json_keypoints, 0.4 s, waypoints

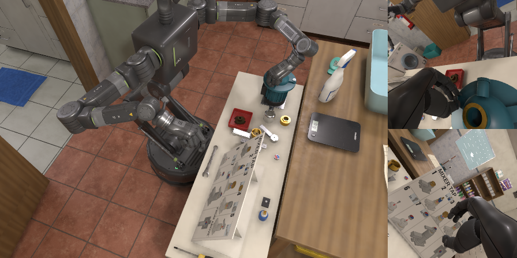R 387 -392 1071, 42 -20 -88, 86 41 32, 35, tips 15 22 125, 24 72 126, 6 72 125, -10 40 66, -21 39 60. L 487 149 974, 0 0 -100, 67 74 -1, 6, tips 16 -35 125, 24 -56 125, 6 -54 125, -10 -42 59, -22 -41 53. Base. Camera 708 -831 1976, -33 46 -82, 85 53 -4
{"right": {"points": [335.7, -368.5, 1177.5, 362.9, -403.5, 1062.6, 410.3, -381.0, 1080.3], "thumb": [15.0, 21.6, 124.6], "index": [23.6, 72.1, 125.8], "middle": [6.3, 71.9, 125.1], "ring": [-9.8, 40.1, 66.2], "little": [-21.1, 38.7, 59.7]}, "left": {"points": [487.8, 150.0, 1093.9, 495.9, 158.9, 973.8, 478.8, 139.8, 974.0], "thumb": [15.6, -34.7, 124.7], "index": [23.7, -56.4, 125.2], "middle": [6.5, -54.4, 125.3], "ring": [-10.4, -42.2, 58.8], "little": [-21.7, -41.1, 53.3]}, "base": [0.0, 0.0, 0.000]}

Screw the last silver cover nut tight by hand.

{"right": {"points": [335.2, -368.3, 1177.7, 362.5, -403.4, 1062.8, 410.0, -380.8, 1080.7], "thumb": [15.2, 21.2, 124.5], "index": [23.6, 72.1, 125.7], "middle": [6.2, 71.2, 125.0], "ring": [-9.8, 40.2, 66.2], "little": [-20.8, 38.6, 59.8]}, "left": {"points": [487.2, 150.6, 1096.4, 487.5, 166.2, 976.4, 486.3, 135.7, 976.3], "thumb": [15.3, -32.3, 125.0], "index": [24.0, -58.6, 125.3], "middle": [6.5, -57.8, 125.6], "ring": [-10.6, -42.4, 58.6], "little": [-21.2, -41.1, 53.1]}}
